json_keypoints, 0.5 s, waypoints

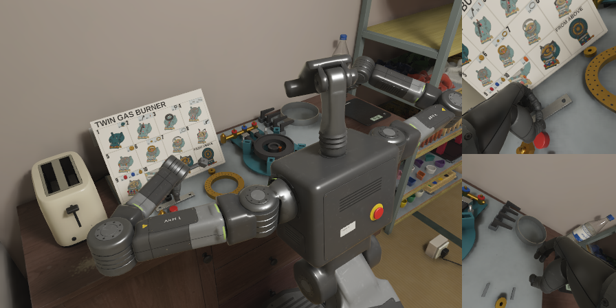R 420 -409 168, 1 0 -100, 97 -25 1, 33, tips 15 23 124, 24 71 126, 7 71 125, -10 40 66, -21 39 60. L 446 297 38, 0 0 -100, -100 1 0, 0, tips 18 -39 107, 19 -54 108, 7 -44 75, -9 -40 66, -21 -39 60. Base. Camera -426 557 847, 71 -40 -59, -53 -85 -5
{"right": {"points": [419.6, -409.6, 287.6, 394.7, -402.6, 167.5, 446.1, -416.1, 167.8], "thumb": [14.8, 22.8, 124.3], "index": [23.8, 70.6, 125.6], "middle": [6.5, 71.3, 125.3], "ring": [-9.8, 40.3, 65.8], "little": [-21.4, 38.8, 59.8]}, "left": {"points": [445.7, 296.4, 158.1, 435.8, 296.7, 38.1, 455.8, 296.5, 38.1], "thumb": [17.7, -38.8, 106.6], "index": [18.9, -54.4, 108.0], "middle": [6.5, -43.9, 74.6], "ring": [-9.5, -40.0, 65.8], "little": [-21.1, -39.5, 59.9]}, "base": [0.0, 0.0, 0.000]}

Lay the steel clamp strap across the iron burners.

{"right": {"points": [419.9, -409.6, 287.2, 394.9, -402.6, 167.1, 446.4, -416.0, 167.3], "thumb": [14.9, 22.5, 124.3], "index": [23.7, 70.6, 125.6], "middle": [6.5, 71.3, 125.2], "ring": [-9.9, 40.6, 65.4], "little": [-20.8, 38.6, 59.9]}, "left": {"points": [446.4, 296.0, 164.8, 427.9, 296.3, 44.8, 465.0, 296.3, 44.9], "thumb": [16.7, -24.2, 107.6], "index": [16.7, -68.8, 107.2], "middle": [6.5, -43.9, 74.7], "ring": [-9.5, -40.0, 65.9], "little": [-20.9, -39.5, 60.0]}, "base": [-0.1, 0.1, 0.000]}
